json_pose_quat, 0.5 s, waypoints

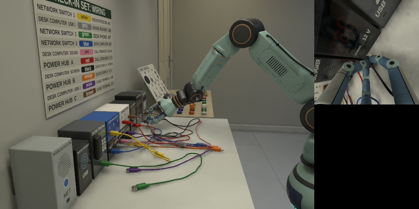R 617 -248 43, 84 0 -54, -54 0 -84, 7, tips 0 0 144, 16 7 146, -16 7 146. Base. Camera 354 903 381, 18 -96 -22, -98 -19 -1
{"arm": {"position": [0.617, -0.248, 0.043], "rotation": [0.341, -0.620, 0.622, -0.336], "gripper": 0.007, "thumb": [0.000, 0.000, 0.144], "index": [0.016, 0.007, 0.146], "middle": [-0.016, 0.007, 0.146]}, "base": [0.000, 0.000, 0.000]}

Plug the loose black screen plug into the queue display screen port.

{"arm": {"position": [0.628, -0.248, 0.042], "rotation": [0.339, -0.617, 0.624, -0.341], "gripper": 0.000, "thumb": [0.000, 0.009, 0.139], "index": [-0.001, -0.001, 0.137], "middle": [0.001, 0.000, 0.137]}}
